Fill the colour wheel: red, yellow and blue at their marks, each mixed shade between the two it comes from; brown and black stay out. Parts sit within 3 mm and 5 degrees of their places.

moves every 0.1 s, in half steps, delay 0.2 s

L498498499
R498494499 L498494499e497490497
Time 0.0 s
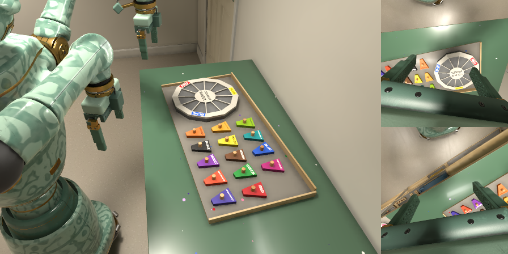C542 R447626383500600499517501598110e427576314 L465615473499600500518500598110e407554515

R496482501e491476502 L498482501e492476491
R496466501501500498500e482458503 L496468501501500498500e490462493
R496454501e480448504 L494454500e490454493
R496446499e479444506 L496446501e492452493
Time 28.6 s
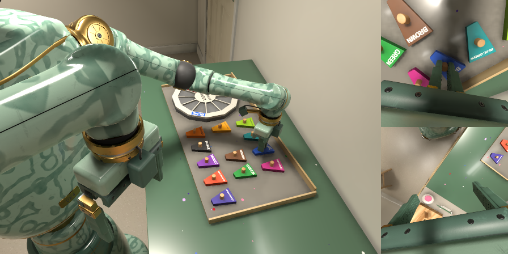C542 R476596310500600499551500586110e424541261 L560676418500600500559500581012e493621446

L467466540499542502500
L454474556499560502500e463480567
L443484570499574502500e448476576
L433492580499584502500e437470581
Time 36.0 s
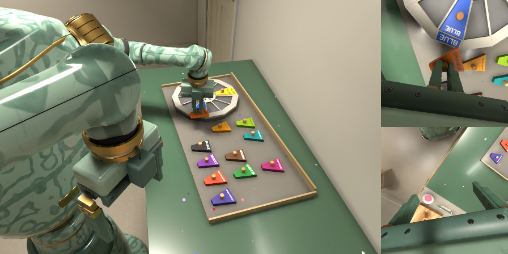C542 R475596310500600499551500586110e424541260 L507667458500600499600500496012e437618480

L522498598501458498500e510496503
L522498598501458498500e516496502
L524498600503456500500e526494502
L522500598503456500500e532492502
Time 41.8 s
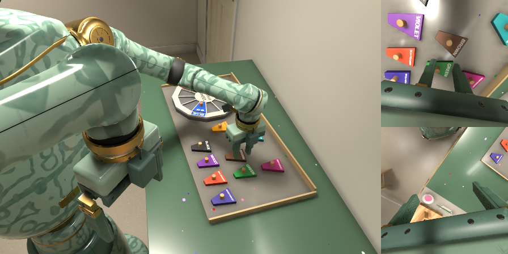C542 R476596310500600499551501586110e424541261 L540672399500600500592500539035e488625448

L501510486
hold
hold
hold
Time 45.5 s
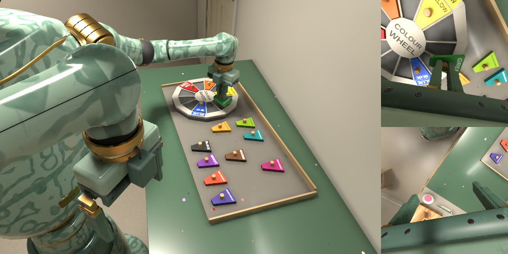C542 R475596310500600499551500586110e424541261 L529669478500600499572500431011e457619476

L498514509
hold
hold
L498500499
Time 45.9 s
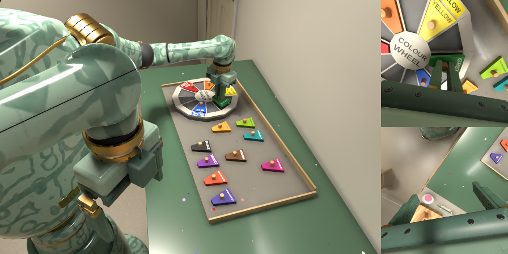C542 R476596310500600499551500586110e424541261 L529672480500600499570500429011e456621475

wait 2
L498506499
L498514499
L498516499e500514490
L498516499
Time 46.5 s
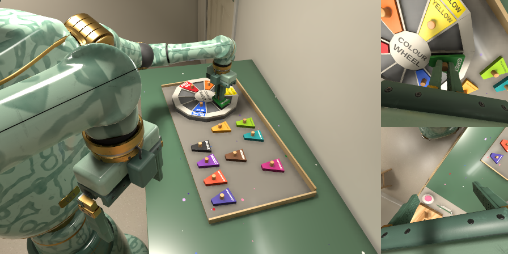C542 R475596310500600499551500586110e424541261 L528673480500600499570500429011e456621475

L500514500
L500512500
hold
L498502499
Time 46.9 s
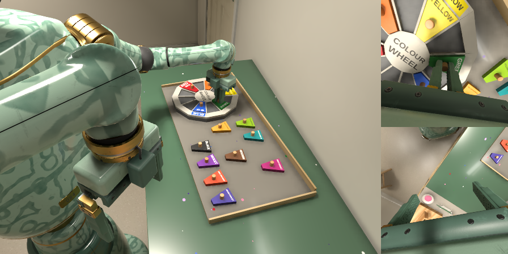C542 R475596310500600499551500586110e424541261 L529676480500600500570500429011e456624473

hold
hold
L498502499500500500523
hold
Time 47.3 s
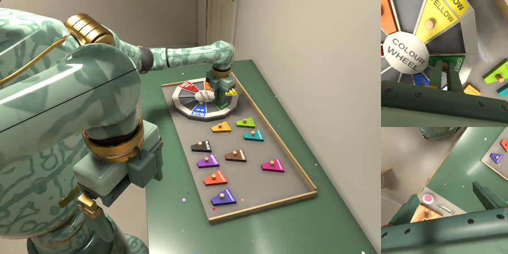C542 R475596310500600499551500586110e424541261 L529677480501600500570499429011e456624473

hold
hold
L499496502
L500480500
L500464497
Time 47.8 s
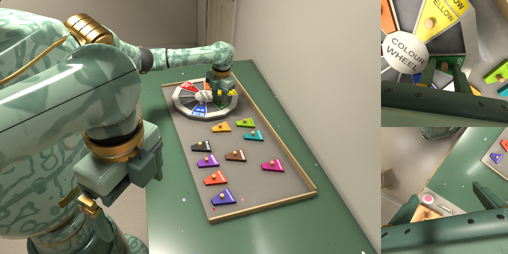C542 R475596310500600499551500586110e424541261 L528677479501600500570499429034e456624473

L497470488500506503500
L494482475499516502500
L490490454500528500500
L484494432500538500500
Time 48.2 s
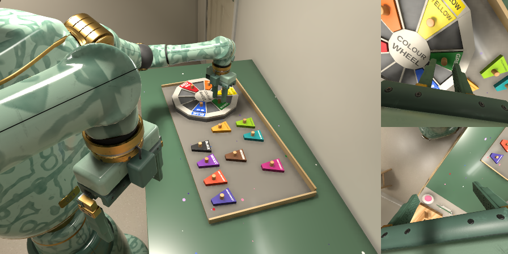C542 R475596310500600499551501586110e424541261 L528671477500600500568500427034e455621475

L482496412499548502500e491510495
L479498403499554502500e495512494
L477500396499558502500e499508494
L475500395499560502500e508506493
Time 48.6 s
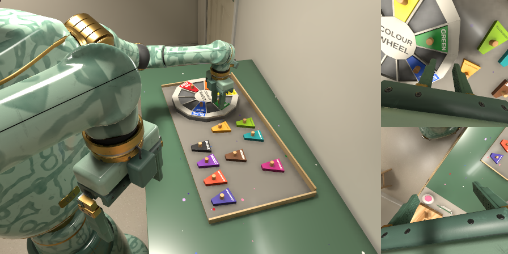C542 R475596310500600499551501586110e424541261 L524670462500600500542500409034e453623474

L477498396497560500500e515506491
L480500396497560500500e521506489
L478500394499558502500e532506485
L477500396499558502500e538508481
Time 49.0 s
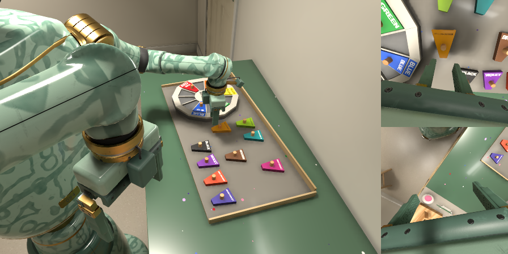C542 R475596310500600499551501586110e424541261 L518670436500600500492500400034e456624472

L479502400497556500500e538512474
L481504407497552500500e536516467
L483508424497544500500e527522465
L487514442497534500500
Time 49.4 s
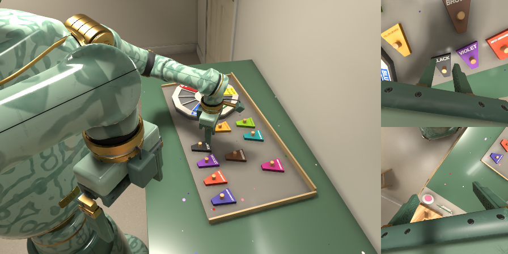C542 R476596310500600499551501586110e424541261 L513671414500600501452500413034e465626467

L492516461498520499500
L496514479500510500500
L497508490499506502500
hold
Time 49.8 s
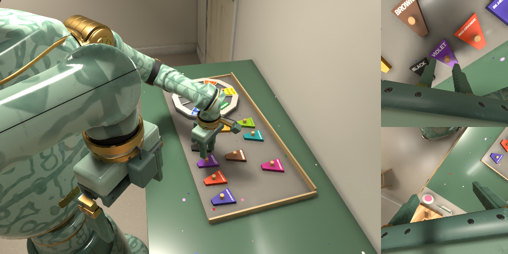C542 R475596310500600499551501586110e424541261 L511674405500600501437500422034e467630461

hold
hold
L499514502
L498528503
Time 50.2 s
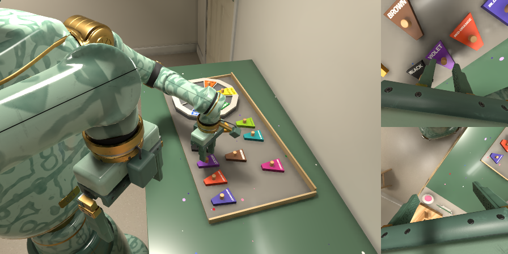C542 R475596310500600499551500586110e424541261 L511674405499600500436499423034e467631461

L498528503
L499522502e483518489
L500514500
L500506500501500498466
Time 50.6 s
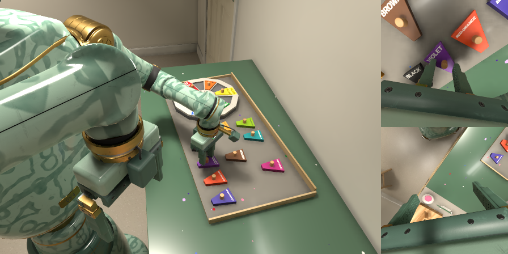C542 R475596310500600499551500586110e424541261 L511680405499600500436499423034e464634459

L500502500
hold
hold
L499496502
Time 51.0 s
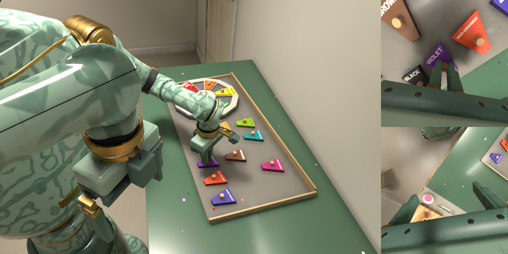C542 R475596310500600499551500586110e424541261 L511681405500600500436500423012e463635459

L500474500
L499452502500498500500
L497448510500488500500
L496456522500476500500e509466530
L494466541499458502500e489466537
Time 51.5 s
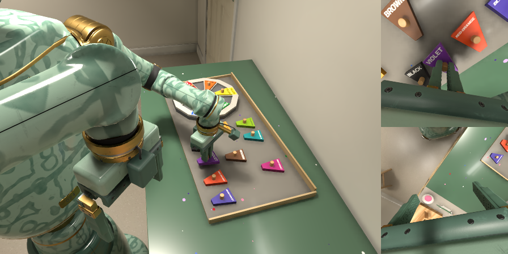C542 R476596310500600499551500586110e424541261 L511674406500600500437500422012e467629463

L490474558500440500500e472464546
L485484575500422500500e453468547
L482492585500412500500e438476543
L484496589503408500500e433484534
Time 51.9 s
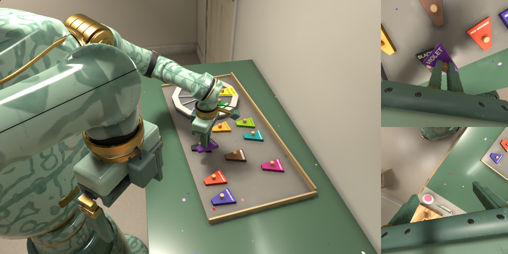C542 R475596310500600500551500586110e424541261 L509667418500600499479499402012e461623472

L484500589503408500500e433488524
L483500591503406500500e432492518
L482500592502406501500e436494511
L481500589502408501500e441494507
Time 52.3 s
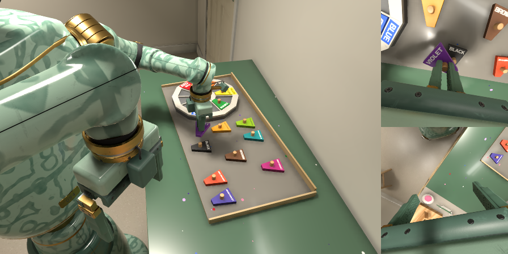C542 R476596310500600500551500586110e424541260 L506667435500600499540499408012e445620478

L481500589503408500500e448492505
L483500591503408500500e454490504
L483500591502408501500e459490504
L481502589502408501500e465490503
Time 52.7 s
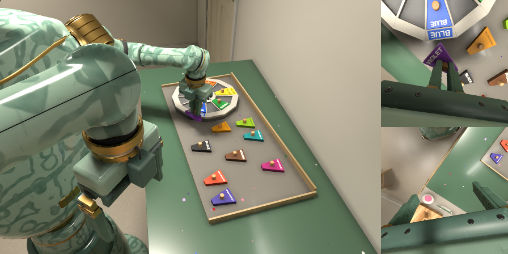C542 R475596310500600500551500586110e424541261 L503667455501600499590499457012e433618479

L481502589503408500500e468490503
L482500585503412500500e475490503
L483500578501418498500e482494501
L487508563500432500500e488498499
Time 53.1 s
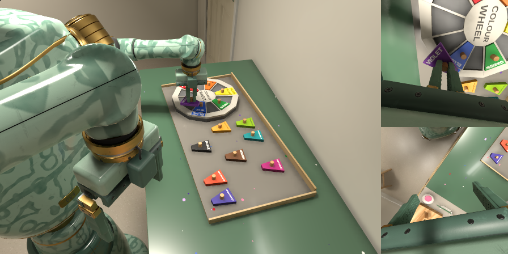C542 R475596310500600499551500586110e424541261 L499667474500600500597500525012e426616480

L490516548502450501500
L494522531503468500500
L495522516501482498500
L497514508
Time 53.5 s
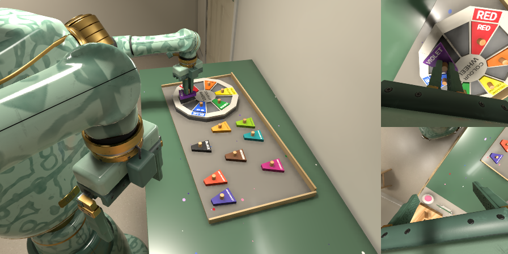C542 R475596310500600499551500586110e424541261 L497670488500600500574500568012e425617479

hold
hold
hold
hold
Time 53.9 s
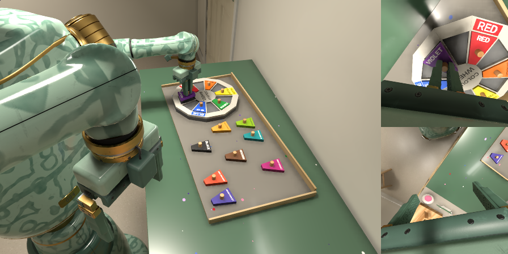C542 R475596310500600499551500586110e424541261 L497672489501600500571499570012e424618479

L500506497
L501512496
L501516496
L501516498
L500514500
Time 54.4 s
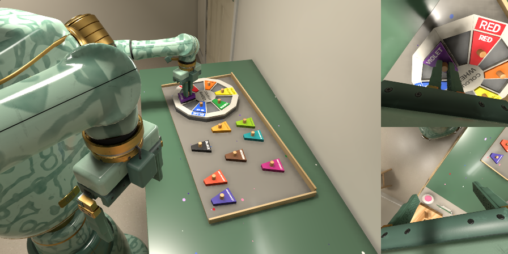C542 R475596310500600499551501586110e424541261 L497674488501600500572500570012e425619478

L497510500
L498506499
L500502500
L500500500
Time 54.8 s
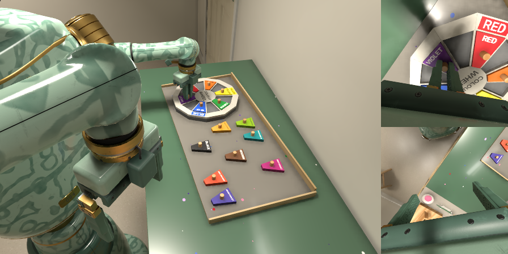C542 R475596310500600499551500586110e424541261 L497677488501600500572500570012e425620477

hold
L500500500500500500523
hold
hold
hold
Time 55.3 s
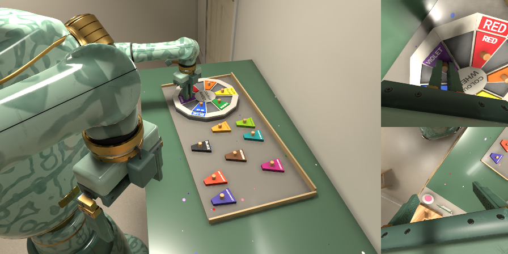C542 R475596310500600499551500586110e424541261 L497677488500600500572500570035e425620477

L500496500
L500480500
L500464497
L503470487500504500500e501488508
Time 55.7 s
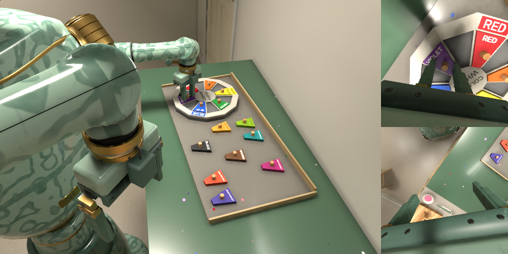C542 R475596310500600499551501586110e424541261 L497675488501600500572499570035e425619478

L506484472500508500500e503498502
L510492452500512500500e508498503
L514494430500518500500e512496504
L516496411499524502500e522498504
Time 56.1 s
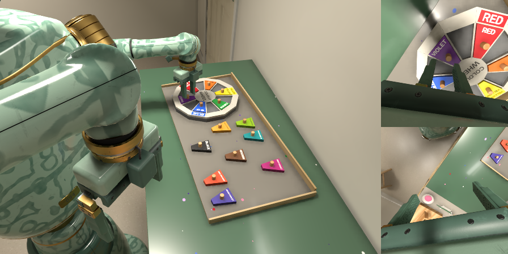C542 R475596310500600499551501586110e424541261 L498671482501600500575499566035e425617479

L521496398499526502500e534498506
L522498393500528500500e545500504
L522500393498528499500
L522500393497528500500
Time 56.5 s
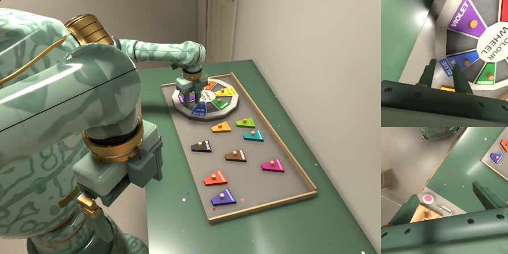C542 R475596310500600499551501586110e424541261 L502670460500600501587499550035e432617480

L522500390497528500500
L523500389498528499500e585496492
L523498389498528499500e592496486
L522498390497530500500e598494478
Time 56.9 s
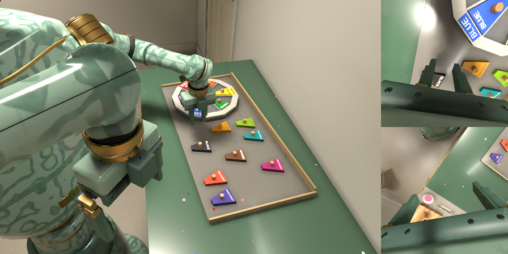C542 R475596310500600499551501586110e424541261 L506670436500600500595499530035e448616480

L523498392497530500500e598500465
L523498392498528499500e590516449
L522498393497526500500e574536434
L520500396497526500500e559548424
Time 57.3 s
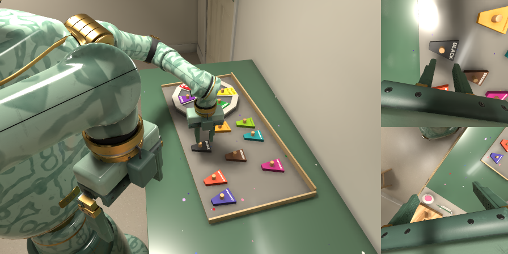C542 R476596310500600499551501586110e424541261 L511670413500600501600500509035e470616472

L519504404498526499500e547548420
L515510418498520499500e532542429
L512514439497516500500e519534444
L507516462497510500500e507526462
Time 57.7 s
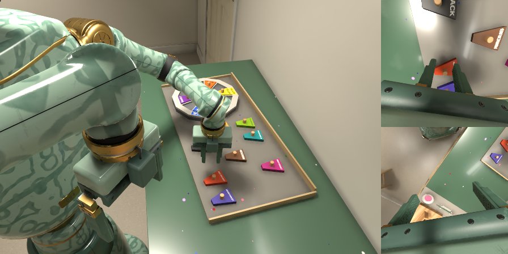C542 R476596310500600499551501586110e424541261 L515672393500600501600500491035e481626456

L503512480498506499500
L500506490
L500502497
hold
